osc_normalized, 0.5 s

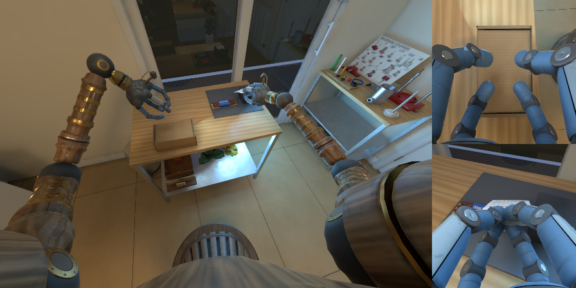R 920 -312 173, 83 44 -33, 11 -73 -68, 1, tips 0 -9 180, 11 1 179, 0 12 179, -11 1 179. L 720 171 249, 4 -57 -82, -66 -63 40, 46, tips 0 33 179, 33 0 179, 0 -33 179, -33 0 179. Base. Camera 110 -10 756, 58 -8 -81, -13 -99 0

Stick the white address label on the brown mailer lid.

[-0.300, 0.642, 0.086, -0.050, 0.037, 0.554, 1.00, 0.000, 0.000, 0.000, 0.000, 0.000, 0.000, 0.000, 0.000, 0.000, 0.000, 0.000, 0.000, 0.000, 0.000, 0.000, 0.000, 0.000, 0.000, 0.53, 0.000, 0.000, 0.000, 0.000, 0.000, 0.000, 0.000, 0.000, 0.000, 0.000, 0.000, 0.000, 0.000, 0.000, 0.000]
